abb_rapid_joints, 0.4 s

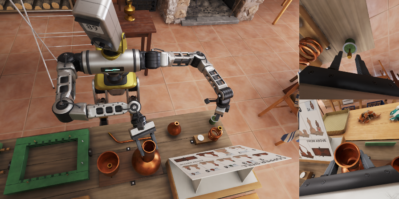R joints 91 0 -89 91 38 -77 -101, 522 142 226, 77 26 -58, 31 -95 -1, 58. L joints 129 104 -126 92 -107 84 -134, 317 618 90, 11 17 -98, -83 56 0, 40. Torso joints 358. Base. Camera 770 45 988, -56 15 -81, 15 99 8
T_ROB_R: MoveAbsJ [91.4,-0.2,-88.6,91.0,38.5,-76.7,-100.8], vmax, fine, tool0;
T_ROB_R: g_MoveTo 58.2;
T_ROB_L: MoveAbsJ [128.6,104.0,-126.0,91.6,-107.3,84.0,-133.6], vmax, fine, tool0;
T_ROB_L: g_MoveTo 40.0;
Set_torso [358.3];
Set_base [0.0,0.0,0.0];

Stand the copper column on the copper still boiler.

T_ROB_R: MoveAbsJ [92.2,-1.2,-85.9,87.5,46.7,-78.1,-105.8], vmax, fine, tool0;
T_ROB_R: g_MoveTo 48.1;
Set_base [-0.1,0.0,0.0];
